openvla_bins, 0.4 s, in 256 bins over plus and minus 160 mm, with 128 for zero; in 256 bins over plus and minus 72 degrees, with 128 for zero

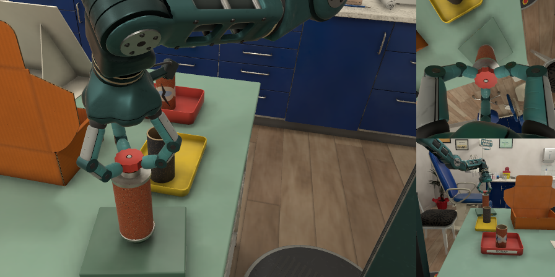R -112 40 478, -4 83 56, 42 52 -74, 31, tips 0 -24 135, 21 12 135, -20 12 135. Base. Camera 1320, 4 -83 -56

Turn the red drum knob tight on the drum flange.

128 128 128 128 141 137 29 128 128 128 128 128 128 129 128 128 128 128 128
